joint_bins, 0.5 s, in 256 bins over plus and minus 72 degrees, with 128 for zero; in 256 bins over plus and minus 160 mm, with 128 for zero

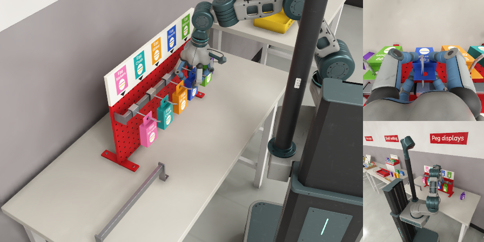R joints -14 -87 29 82 8 62 -24, 158 508 197, 4 14 -99, -47 88 10, 39, tips 0 -29 157, 30 0 157, 0 29 157, -30 0 157. Torso joints 579. Base. Camera -1004 238 1073, 71 19 -67, 26 -97 0

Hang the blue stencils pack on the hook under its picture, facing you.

129 127 126 130 130 128 127 39 128 128 128 129 127 128 128 128 128 128 127 127 128 128 128 128
